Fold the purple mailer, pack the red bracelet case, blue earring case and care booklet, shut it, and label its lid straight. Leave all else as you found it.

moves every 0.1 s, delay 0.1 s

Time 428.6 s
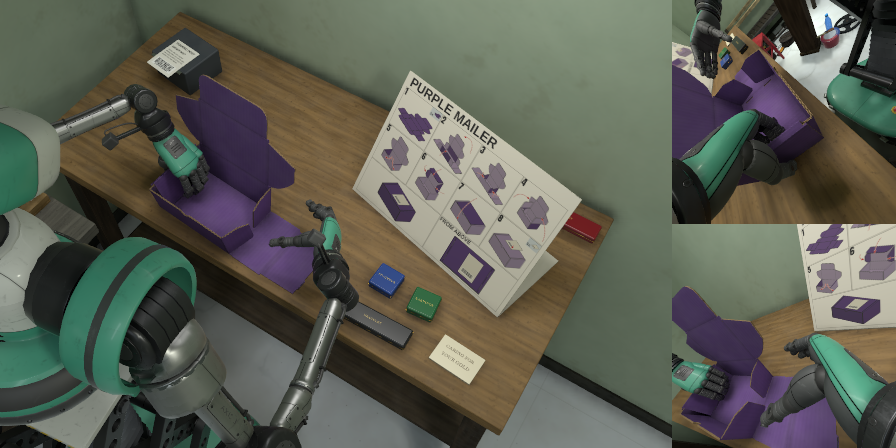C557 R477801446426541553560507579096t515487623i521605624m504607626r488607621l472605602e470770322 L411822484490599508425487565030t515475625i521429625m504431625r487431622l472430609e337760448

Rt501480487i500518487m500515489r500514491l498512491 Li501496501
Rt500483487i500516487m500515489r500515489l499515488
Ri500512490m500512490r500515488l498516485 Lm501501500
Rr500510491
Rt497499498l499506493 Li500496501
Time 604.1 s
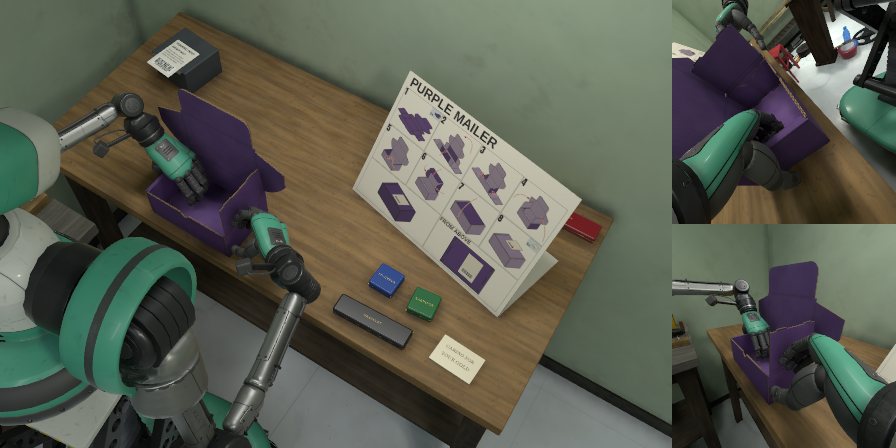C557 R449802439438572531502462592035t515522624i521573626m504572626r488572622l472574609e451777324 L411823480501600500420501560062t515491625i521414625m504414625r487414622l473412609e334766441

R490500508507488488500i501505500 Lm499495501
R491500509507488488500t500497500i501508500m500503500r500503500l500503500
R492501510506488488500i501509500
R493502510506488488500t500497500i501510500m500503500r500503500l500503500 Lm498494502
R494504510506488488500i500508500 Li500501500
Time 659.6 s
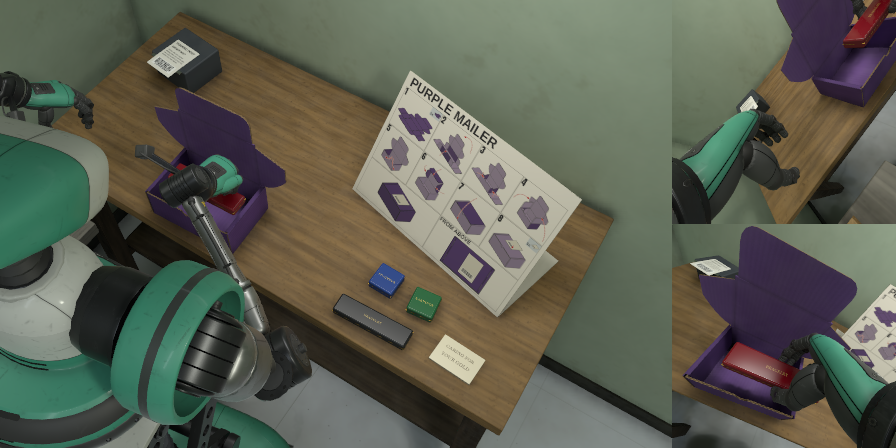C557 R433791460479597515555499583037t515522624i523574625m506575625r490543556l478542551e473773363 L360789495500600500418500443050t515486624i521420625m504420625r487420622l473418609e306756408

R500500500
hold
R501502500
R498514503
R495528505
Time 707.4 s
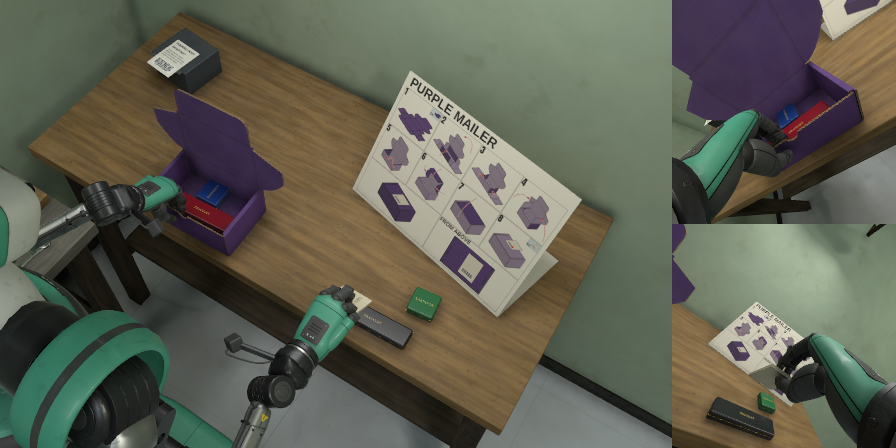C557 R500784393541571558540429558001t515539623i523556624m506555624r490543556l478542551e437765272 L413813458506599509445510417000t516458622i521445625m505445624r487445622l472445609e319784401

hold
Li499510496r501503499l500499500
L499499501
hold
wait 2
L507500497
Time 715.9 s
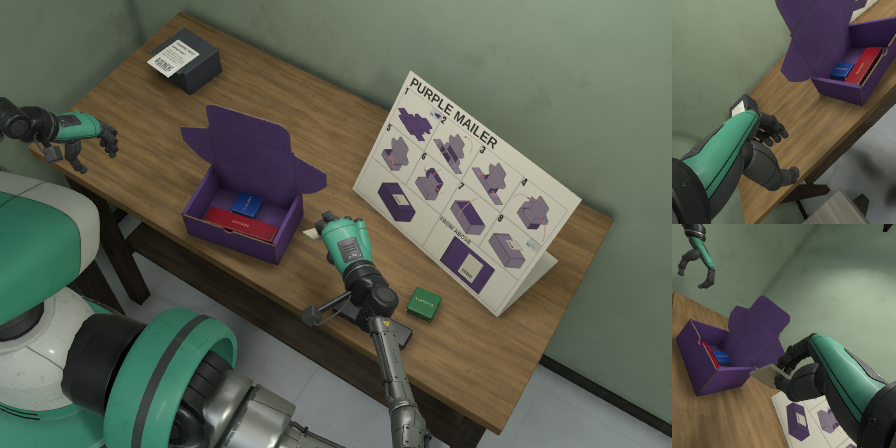C557 R492780426478576562471435570001t516539623i523556624m507555624r490543556l478542551e519734301 L376789475500600500427500432049t515485624i521421625m504420625r488421622l473418609e306764398

R482498517498485500500e503512527
R475499521498484500500
R468500524498482499500
R462500527499482499500
R458501528499484499500
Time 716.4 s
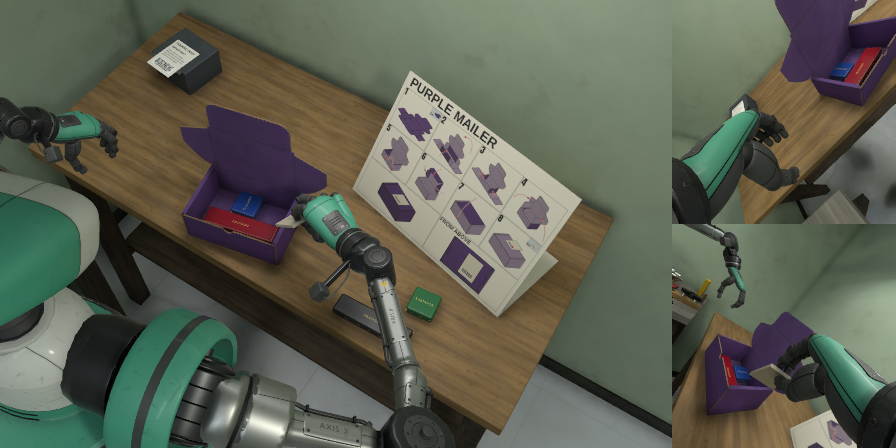C557 R480780436463578550450437560001t516539623i523556624m507555624r490543556l478542551e520740318 L376789475500600500427500432049t515485624i521421625m504420625r488421622l473418609e306764398

R456502529498484499500
R456502529498484499500
R456502528499484500500t502514495m498492497
R456503528499485500500
R456503528499485499500
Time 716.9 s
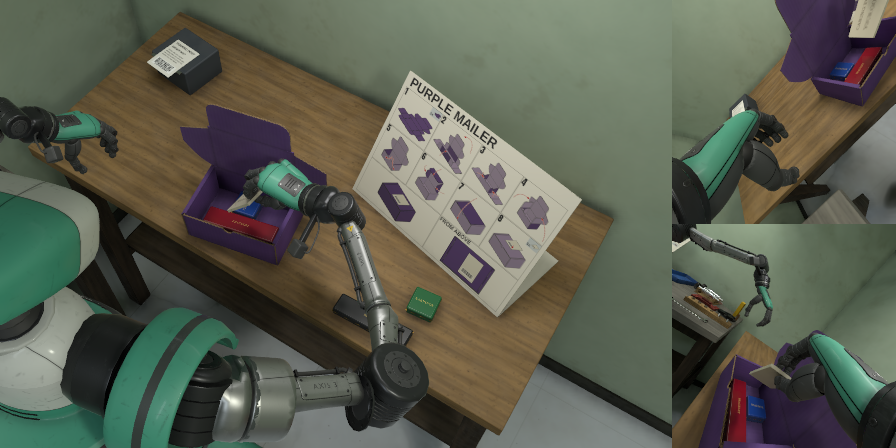C557 R457782451450580534433440544001t516539623i523556624m506555624r490543556l478542551e514750345 L376789475500600500427500432049t515485624i521421625m504420625r488421622l473418609e306764398

R459502526498485499500
R475501516499491499500m500494496
R491500506500497500500
hold
hold
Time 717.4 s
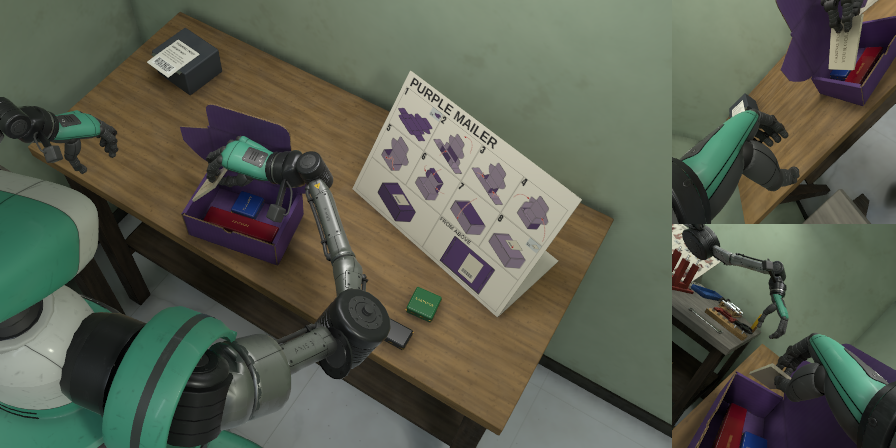C557 R440784461446581522425441531001t516539623i523556625m505555624r490543556l478542551e502751364 L376789476500600500427500432049t515485624i521421625m504420625r488421622l473418609e306764398

hold
hold
R500500501
hold
R500499500t501513495i499492497
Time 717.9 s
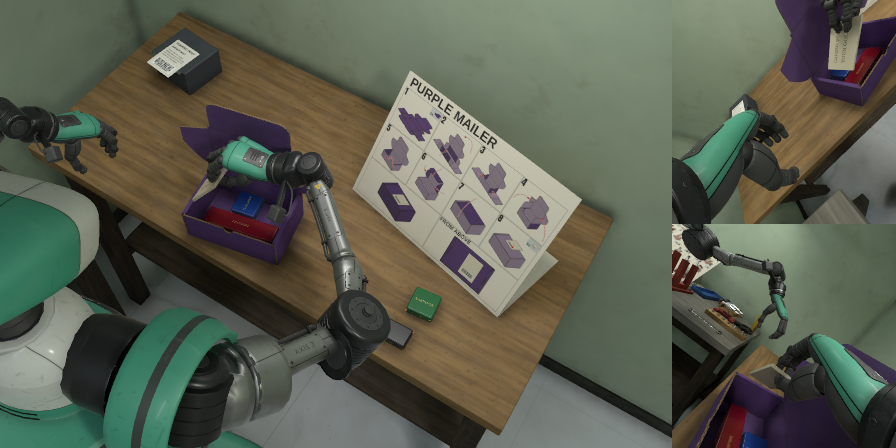C557 R441784461445581522425441531001t516539623i523556625m505555624r490543556l478542551e502751364 L376789475500600500427500432049t515485624i521421625m504420625r488421622l473418609e306764398

R500499500
hold
hold
R500516500t500510497i499494499m500494498
R500533500t500507498i499495499m500496498
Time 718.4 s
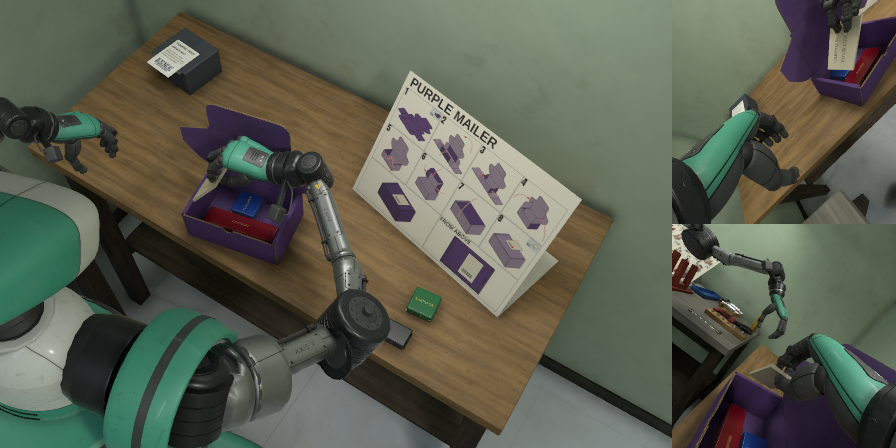C557 R441783461445581522425441531001t515539623i524556625m505555624r490543556l478542551e502751365 L376789475500600500427500432049t515485624i521421625m504420625r488421622l473418609e306764398

R499541500500499500500t500505499i499496499m500496499
R500540500t500504499m501497499
R503535499t500504499i499497499
R506528497t500504499i499498499m500498499
R509521496t500503499r500500501
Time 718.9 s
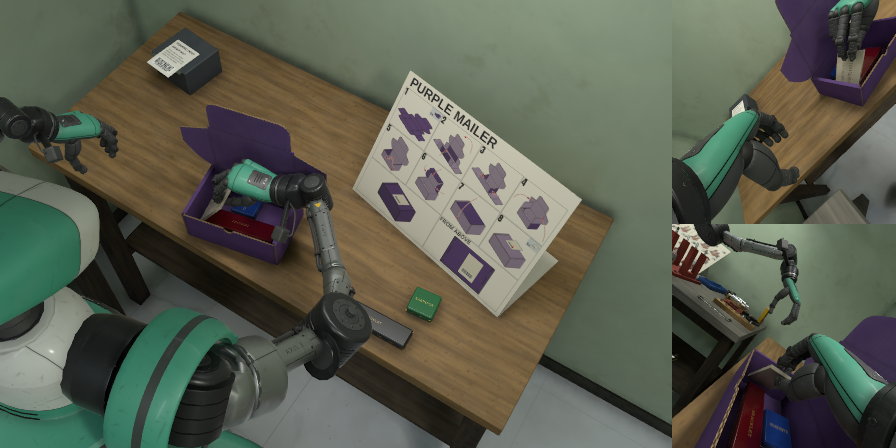C557 R441803461445581522425441530003t515538624i524555625m506556625r490543556l478542551e495757366 L376789475500600500427500432049t515485624i521421625m504420625r488421622l473418609e306764398

R511518496l501499501
R510516496m500499499r500499501
R509515496i500499500r500499501
Rl500500501
R502503499r500500501
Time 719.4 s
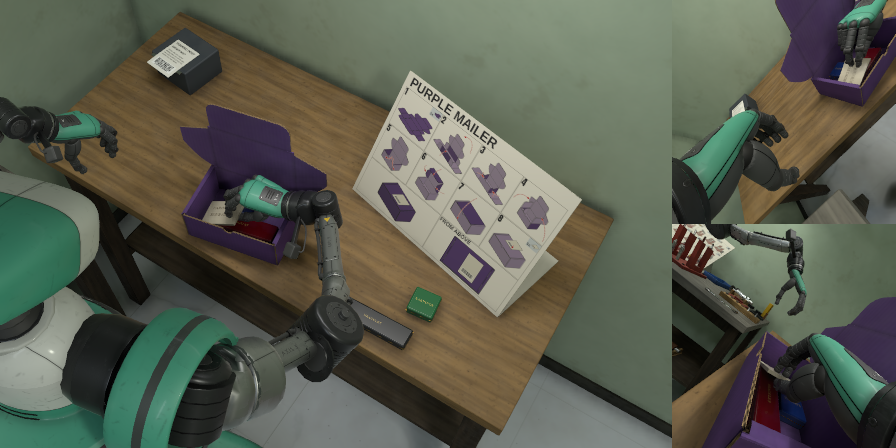C557 R446812459445580522425441530006t515535625i524556625m506557624r490542557l478541552e492760366 L376789475500600500427500432049t515485624i521421625m504420625r488421622l473418609e306764398

Rt501506498
Rm500499500
Rt501504499
Rt500501500i500499500
R499499501t500499500i500501500m500501500
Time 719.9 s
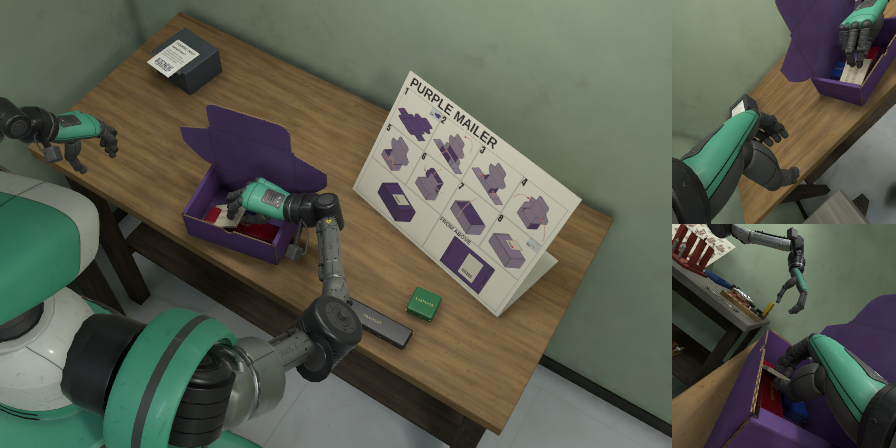C557 R446813459445581522425441530005t515536624i524556625m506556625r490542558l478541553e492760367 L376789475500600500427500432049t515485624i521421625m504420625r488421622l473418609e306764398

R498499501t500498500i500502500m500502500
Rt500501500i500500499m500500499
R498499500t500501500i500500499m500500499
R498499500t500498500i500502500m500503500
R499499500t500493499i500509500m500509500r500500502l500500502
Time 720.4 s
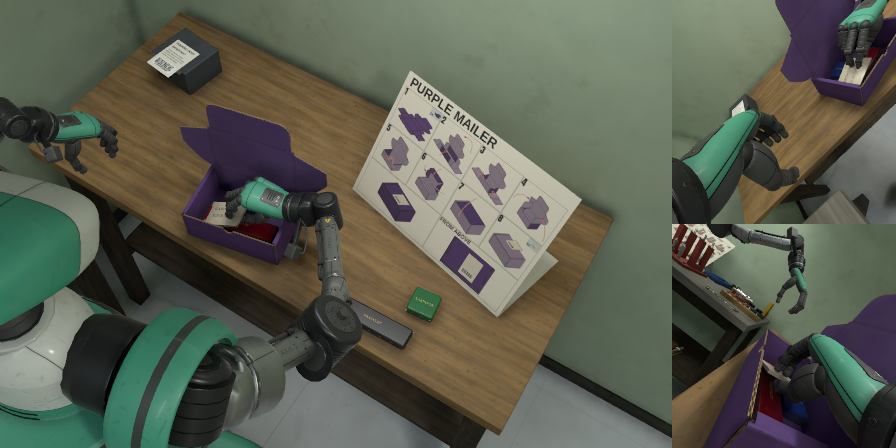C557 R446813459445581522425441530009t515534625i524557625m506558624r490542558l478541553e492760367 L376789475500600500427500432049t515485624i521421625m504420625r488421622l473418609e306764398

R499499501t500497499i500505500m500504501
R498499501t500494500i500507500m500507501
Rt500497500i500503500m500503501r500500502l501498504
R500499499t500494500i500506500m500506500r500497504l501498503
R503498498t500498500i500502500m500502500l500500502
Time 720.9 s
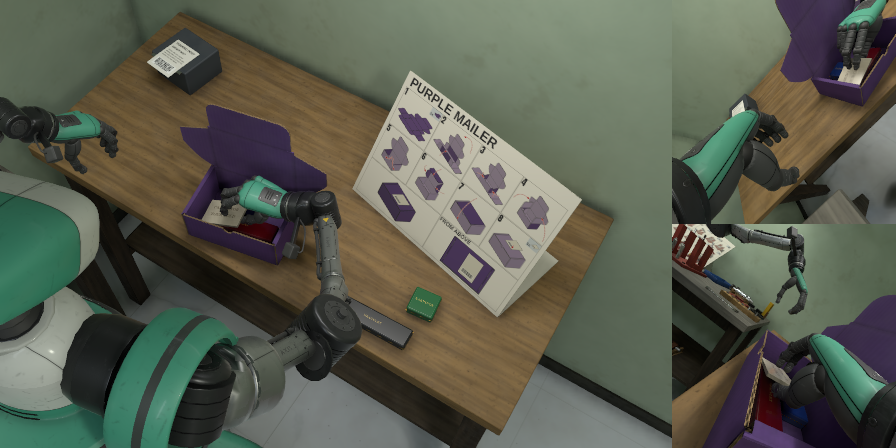C557 R445813459445581522425441530025t515527624i524566625m506567625r490542560l478540555e492760367 L376789475500600500427500432049t515485624i521421625m504420625r488421622l473418609e306764398

R509498496t500497500i500504500m500503500r500499503l500500502
R514495495m500502500r500500502
R514481494
R511465495r500500501
R509456495
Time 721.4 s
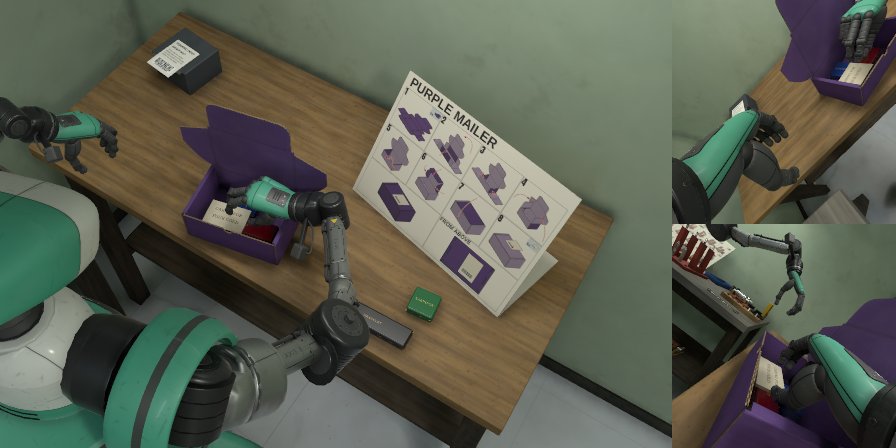C557 R450809457445581522425441530033t515523624i524571625m506571625r490540565l478539559e496759364 L376789475500600500427500432049t515485624i521421625m504420625r488421622l473418609e306764398

R507458495
R504473497
hold
hold
hold
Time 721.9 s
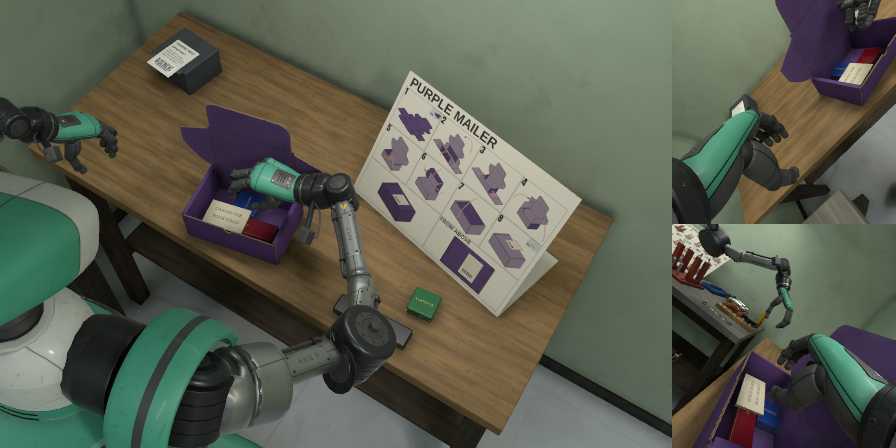C557 R453793455446581522425441530034t515523624i524572625m506571625r490540566l478539559e505753359 L376789475500600500427500432049t515485624i521421625m504420625r488421622l473418609e306764398

R511492490499506498500t500499500i500501500m500501500
R522484479498512496500t500498500i500502500m500502500
R527481473498515496500
R526482473498516497500t500497500i500502500m500502500
R526482474498516497500
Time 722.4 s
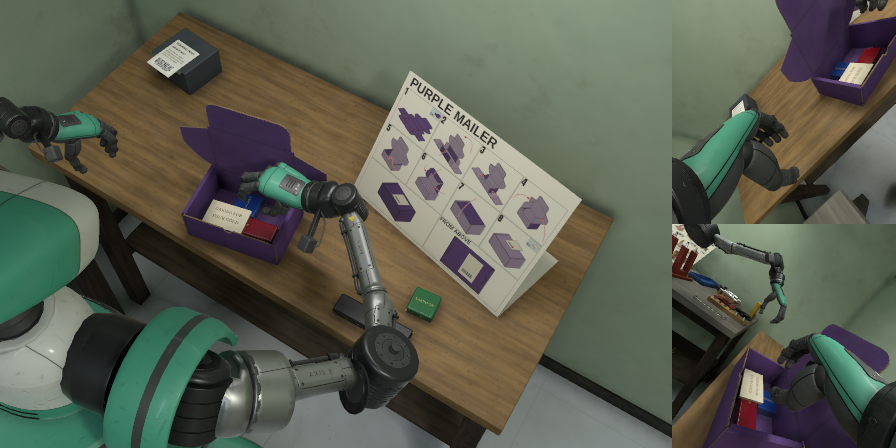C557 R460788449453584527428445542037t515521624i524573625m506573625r490540566l478539559e514749346 L376789475500600500427500432049t515485624i521421625m504420625r488421622l473418609e306764398

R524483477497514497500
R514489486498508498500
R504496495
hold
R500500500500500500500
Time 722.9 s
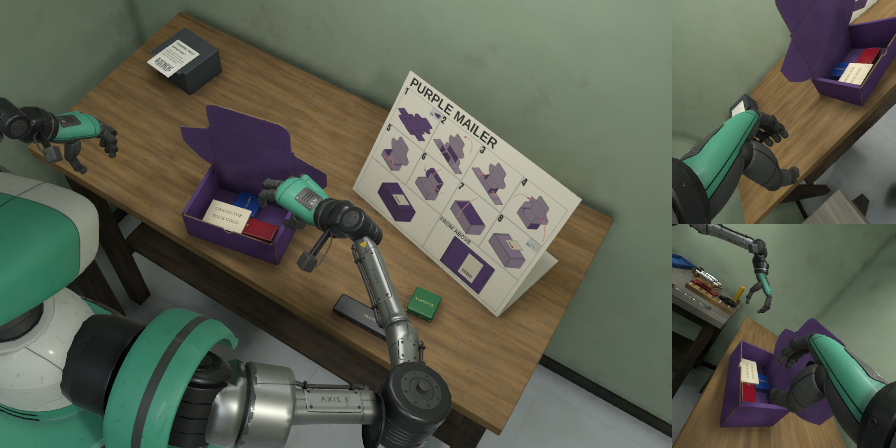C557 R470781439462586533435450557040t515519624i524574625m506574625r490540566l478539559e521739331 L376789475500600500427500432049t515485624i521421625m504420625r488421622l473418609e306764398

hold
hold
R500500500
hold
R500499501
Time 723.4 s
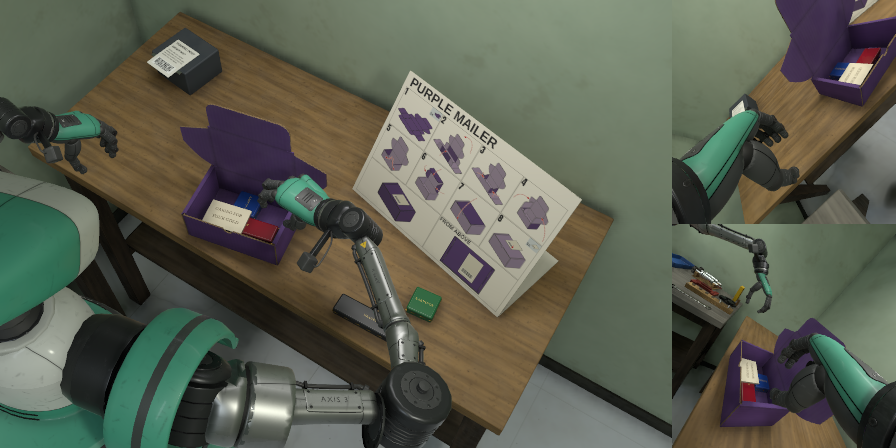C557 R470782439462586533435450557040t515519624i524574625m506574625r490540566l478539559e521739331 L376789475500600500427500432049t515485624i521421625m504420625r488421622l473418609e306764398

R498496503502501501500
R496490508505502504500
R493482514508504507500
R492475520510507509500e498506503
R492470524512510510500e497506504
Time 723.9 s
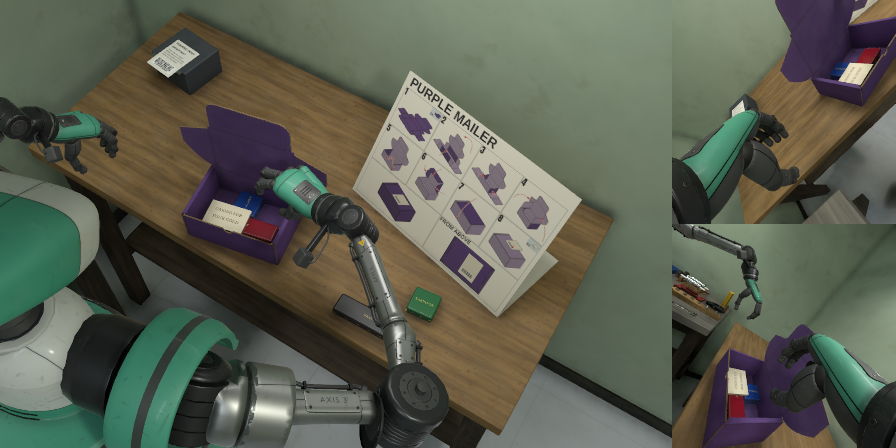C557 R468776444458580542442440555040t515519624i524575625m506574625r490540566l478539559e520741331 L376789475500600500427500432049t515485624i521421625m504420625r488421622l473418609e306764398

R496466527513513512500e496508505
R501464529513516513500e495510505
R507467529510519514500e494513506
R512472528506522514500e493514506
R516481526501523513500e491515506
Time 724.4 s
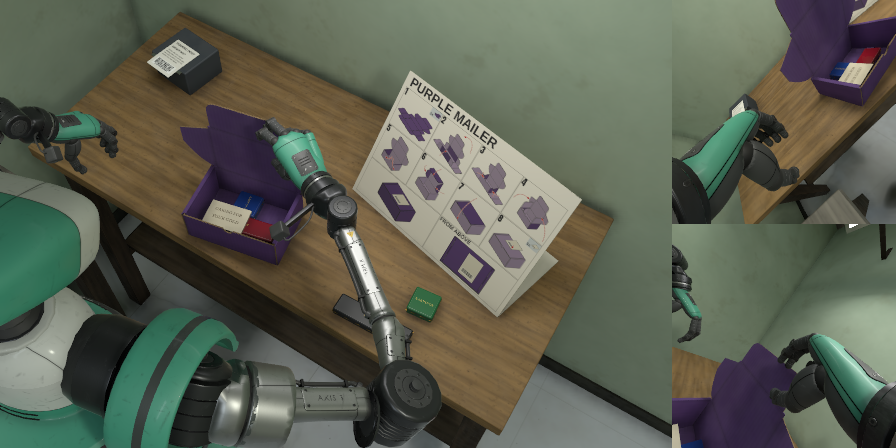C557 R468757460458559569474419553040t515519624i524575625m506574625r490540566l478539559e518745334 L376789475500600500427500432049t515485624i521421625m504420625r488421622l473418609e306764398

R518491522496523511500e490515506
R517502516491521510500e490516505
R512516508484517509500e490517504
R512525499479514507500e490515501
R522532488475512503500e493511493
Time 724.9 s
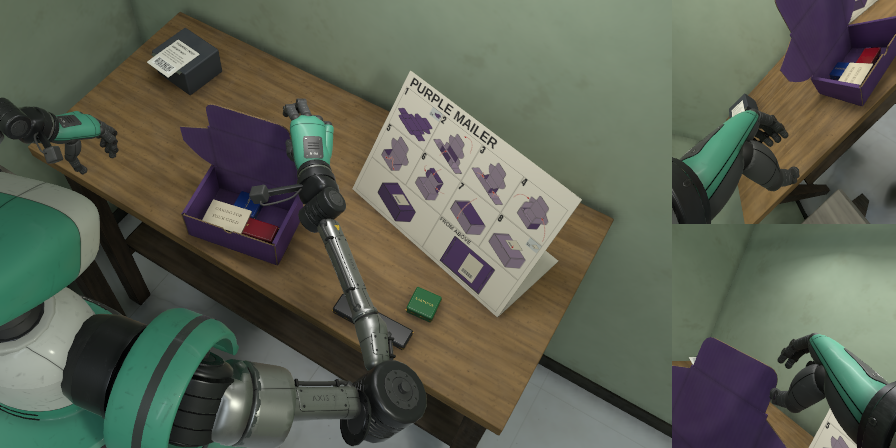C557 R477758469472564571511428569040t515519624i524575625m506574625r490540566l478539559e514753337 L376789475500600500427500432049t515485624i521421625m504420625r488421622l473418609e306764398

R536537474473510499500e498506484
R541539462471507497500e502502478
R536534455472502496500e503499478
R526527454475497497500e503497480
R517520457478494498500e503496483
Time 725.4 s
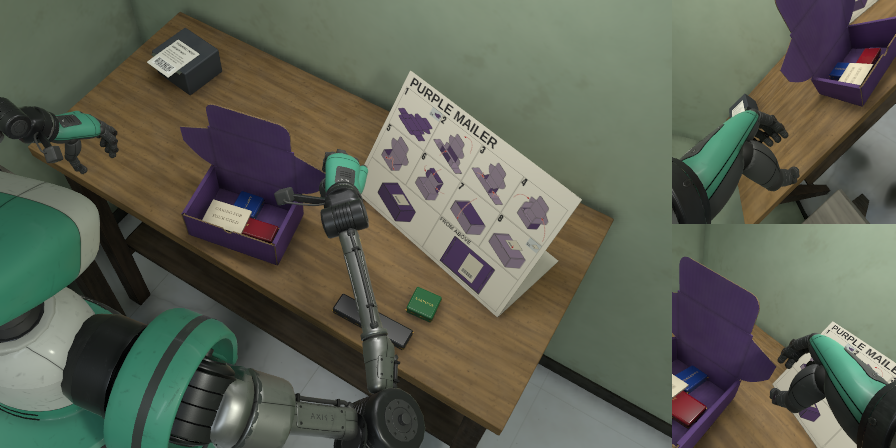C557 R495778450481592535519469593040t515519624i524575625m506574625r490540566l478539559e513755329 L376789475500600500427500432049t515485624i521421625m504420625r488421622l473418609e306764398

R510513462482493499500e503496487
R506508470486493500500e502497490
R504505479490494500500e501498494
R503501488495496500500e501498497
R501500495
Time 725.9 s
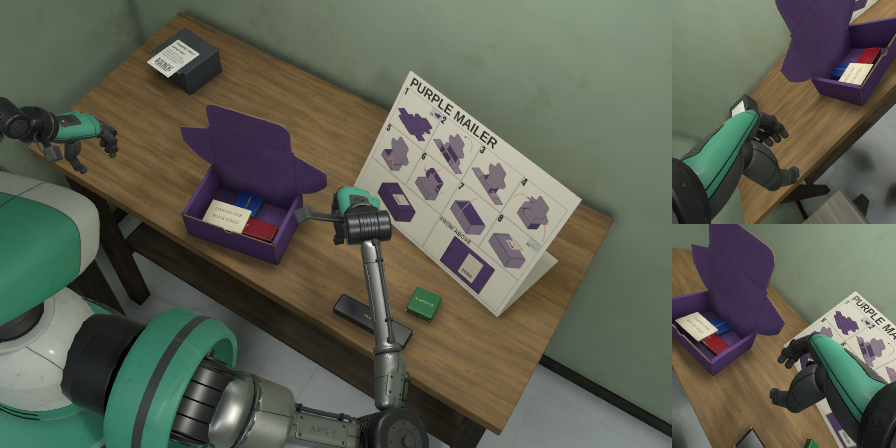C557 R499784433480598508508494599040t515519624i524575625m506574625r490540566l478539559e514754322 L376789475500600500427500432049t515485624i521421625m504420625r488421622l473418609e306764398

R500500499499500500500
hold
hold
hold
Rt500497501i499504502m500502501r500500501
Rt500487502i499515503m500510502r499499514l501498506
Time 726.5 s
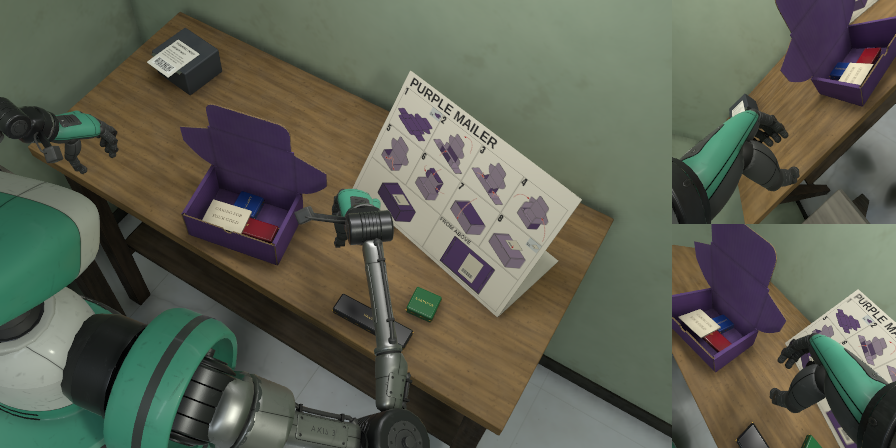C557 R499784432480598506508495600041t515519624i524575625m506574625r490540566l478539559e514754321 L376789475500600500427500432049t515485624i521421625m504420625r488421622l473418609e306764398

Rt500477501i498521501m499521502r498511540l501500526
Rt501475498i498524497m498525500r497540552l497524546
Rt501482497i498516496m498521498r498564537l492559537
Rr500547515l493561514
Rr500524500l497535497
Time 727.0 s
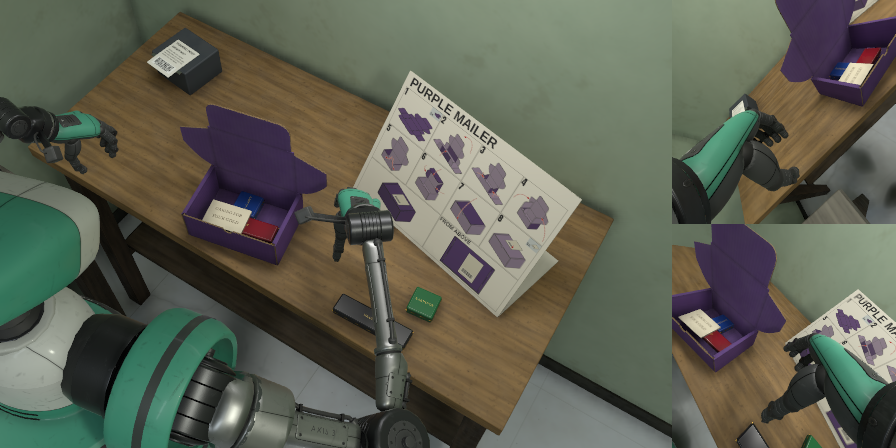C557 R499784432480598506508495600096t515489624i521605625m504604626r487589623l473580610e514754322 L376789475500600500427500432049t515485624i521421625m504420625r488421622l473418609e306764398

Rr500511498l500512495
R500499501t500502501i500498501m500498500r500505499 L502500499500499500500t500503500i500497500m500498500r500497500l500498500
R501500503500501502500 L514500492503497498500
R502500506500502504500t500504501i500495501m500498500r500498500l500501500 L527501485506494496500
R503501507501503505500t500504501i500496501r500497500 L533501480507493495500t500504500i500496500m500497500r500497500l500497500
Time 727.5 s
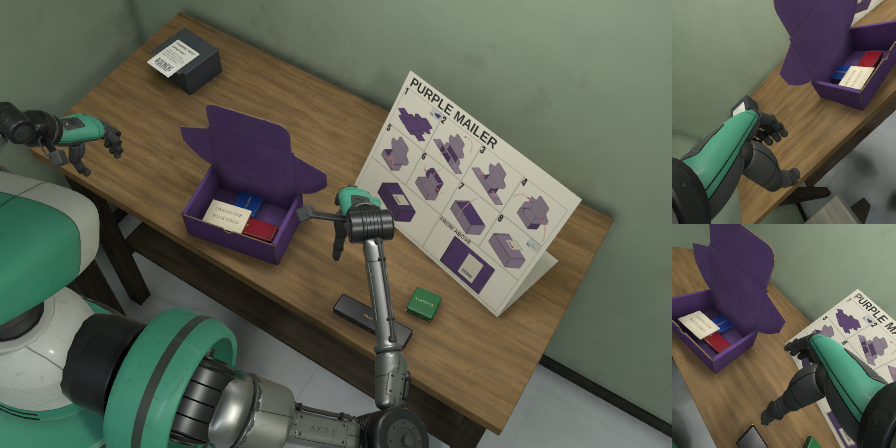C557 R499784433478597507509495600096t515489624i521604625m504604625r488604622l473600605e514754322 L380789473502600503429504430053t515487624i521419625m504419625r488418622l473416609e307765397

R503501507501503505500t500516503i500491502m500495500r500495500l499499501 L535500480507492495500t500502500i500498500m500498500r500498500l500498500
R502500508500503505500t500504500i500497500r500497500 L534501480507492495500t500505500i500495500m500495500r500495500l500496500
R502500508500502505500t500501500i500497500m500495500r500496500l500497501 L534501480507493495500t500502500i500499500m500498500r500498500l500499500
R502501508500502505500m500495500r500496500l500498501 L534501480507493495500t500506500i500495500m500494500r500495500l500498500
R502501508501503505500i500497500m500495500r500496500l500497501 L534501480507493495500t500502500i500499500m500498500r500499500
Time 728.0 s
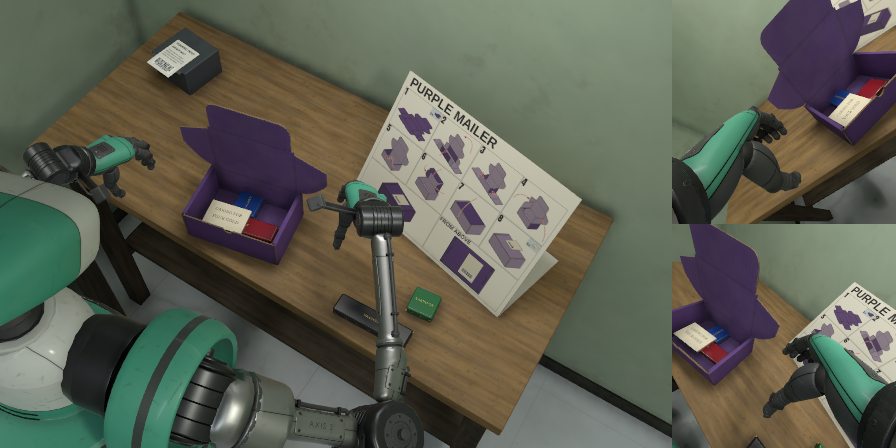C557 R500784437469595508513496599085t515497625i521596626m504598625r488598622l472596606e513756326 L399790463510598517440519422062t515492624i521414625m504414625r488414622l473412609e314774389

R502500507501503505500m500495500r500496500 L534501480507493495500t500506500i500494500m500494500r500494500l500494498
R502500507501503505500t499502499i500498499m500495500r500496500l500497501 L534501480507492495500t500502500i500498500m500499500r500498500l500498499
R503500508500503505500t499502499i500498499m500496500r500496500l500498501 L534501480507492495500t500506500i500494500m500494500r500494500l499494498
R503501508500503505500t500504500i500497500m500495500r500496500l500496502 L534501481507493496500t500502500i500499500m500499500r500499500l500498500
R502501508500503505500t500503500i500495500r500496500 L534501482508493496500t500506500i500494500m500494500r500494500l500495498
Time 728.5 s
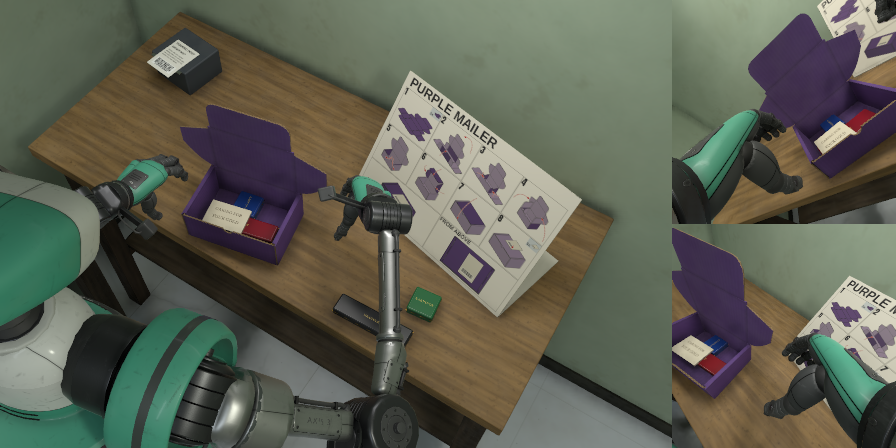C557 R501785442461591511519497598077t515499625i521592625m504591625r488592622l472593608e511758329 L417790453515594531454534418076t515499624i521407625m504407625r488407622l472405607e328783379

R502500509501503505500t500506500i500494500m500495500r500496500l500495501 L534501483508493495500t500502500i500498500m500498500r500498500l500499500
R502500509501503505500t500508500r500496500 L532501488509494495500t501506500i500494500m500493500r500493500l499495498e521504493
R503501510501503505500t500505500i500495500m500495500r500496500l500496500 L530499497510495495500t501502500i500498500m500498500r500498500l500498499e512501511
R503501511500503505500t500503500i500496500r500496500 L526499510511497494500t500506500i500495500m500494500r500494500l500495497e508499520
R503501513501503506500t500503500i500495500m500495500r500495500l500496500 L523500520512499494500t500502500i500498500m500498500r500498500l500498499e506497525
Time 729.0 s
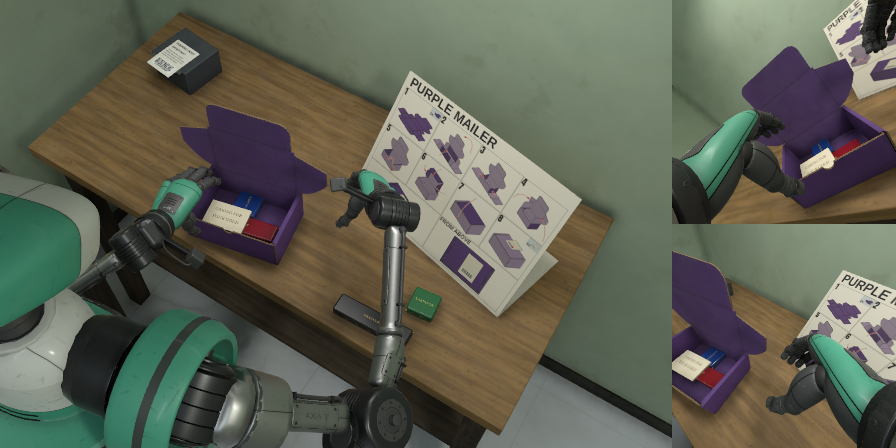C557 R502785447453587514525498597061t515507625i521584625m504584625r488585622l472586609e509760333 L435790448519586548467552421088t515505624i521402625m504402625r488401622l472402605e341787373

R504502515501504507500t500503500i500496500r500495500l500497500 L520505526514500494500t500505499i500495499m500494500r500494500l499495497e505497521
R505502518501504508500t500503500i500496500m500496500r500496500l500497500 L517511527516500494500t500502500i500498500m500497500r500498500l499496498e507498512
R507503527502505510500t500504500l500498500 L513519523515500494500t500504499i500496499m500496500r500496499l499496498e507499505
R509504538504506512500i501500500m499500500r499500500l501500500 L509524519513500494500
R510505545504506512500t500506500i500497500m500499500l500501500 L505525512509501496500r500498500l500498499
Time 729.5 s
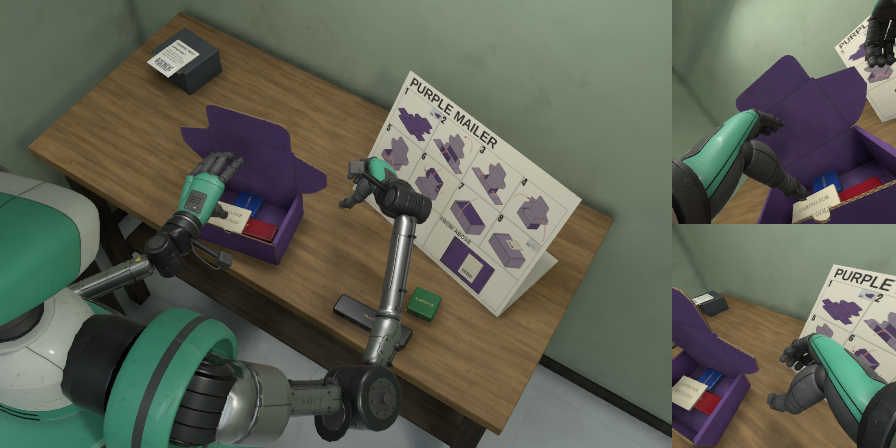C557 R505786458440578520532500595051t515512625i521578625m504578625r488579622l472581609e506761342 L444795462527568568475573437096t515511623i521396625m504395626r487395622l472397603e345785382

R507506547504505511500t500508499i500496499m500499499 L502522506506501497500e500498509
R493505536503501508500t500505500i500498500 L501520503504500498500e500498510
R479504523502498504500t500499500i500502500m500502500 L500518503503500499500
R472503513501496501500t500495500i500505501m500503501r500501500l500501500 L500510501502500499500
R473502509501495499500t500495500
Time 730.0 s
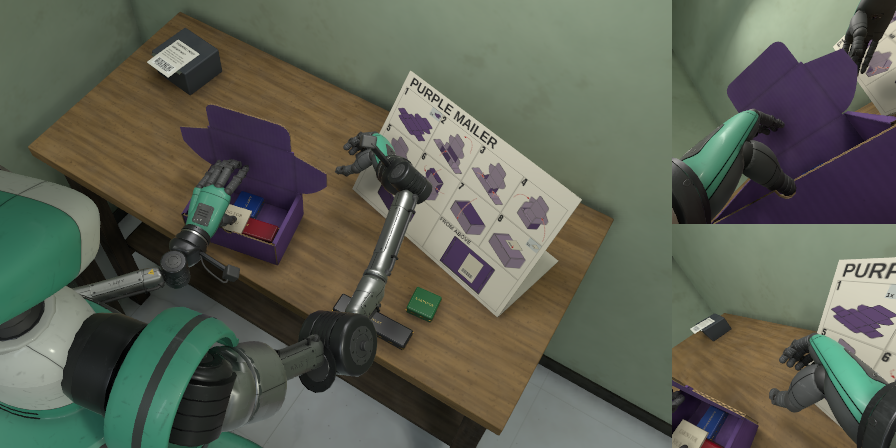C557 R501788477429566525533501594045t515518625i521577625m504579625r487580622l472582609e498759362 L446805466530559574477580445096t515511623i521397625m504394626r487393622l472396602e346785385

R483501506i500502500m500501500 L500503500
R494500503500499500500 Lt501503499
L500502501t501504499
R501500500 Lt501505499
hold
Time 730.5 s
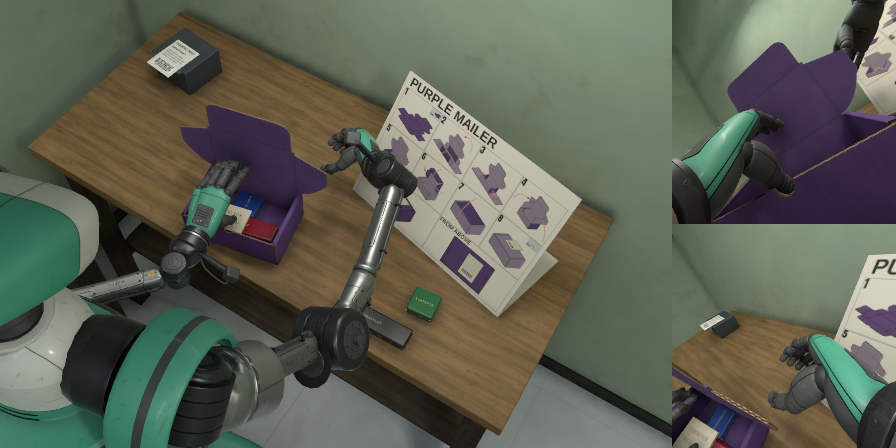C557 R495788479429567522529500596051t515514624i521580625m504580625r487581622l472583609e495759365 L446806465530559574478580445096t514510624i521397625m504394626r487393622l472396602e347785386

Lt501506498
L500503500
L500505500t501506498
Lt501507498
hold
Lt502509497
hold
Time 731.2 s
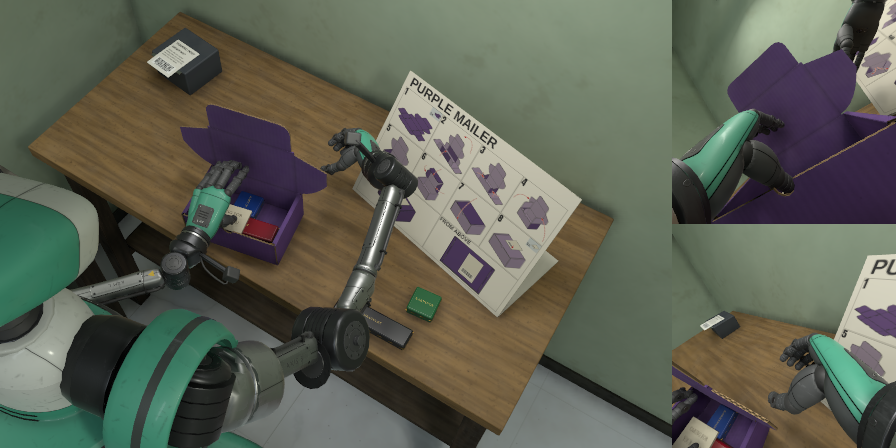C557 R495788478429567522530500596051t515514624i521580625m504580625r487581622l472583609e495759365 L446806465530559574478580445096t514509624i521397625m504394626r487393622l472396602e347785385

Lt503509497
R497500495 Lt503510496
R492500484500498500500
R489501478500493500500t500499500i500501500m500501500r500501500l500501500 Lt503511496
R487500480500487500500
R485500485500483500500t500497500i500502500m500502500r500502500l500501500
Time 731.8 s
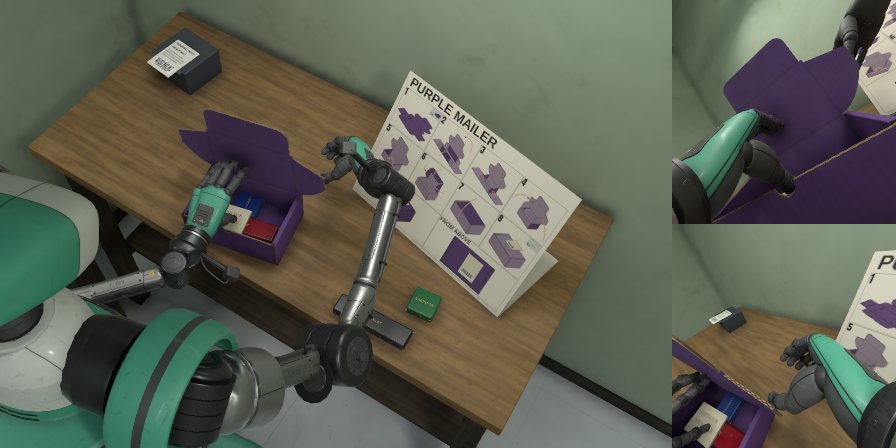C557 R491789472428567517523500597052t515514624i521581625m504581625r487581622l472584609e496762359 L446806465530559574478580445096t515510624i521396625m504394626r487393622l472396602e347785386

R483500490499481501500 Lt502512495
R482500494499481501500t501494500i500502500m500502500l500502500
R482499495500481500500t501493500 Lm500498499
R479500496500483500500t502490500i500503500m500503500r501503500l501503500 Lt503512495
R475500498500486501500t503490500
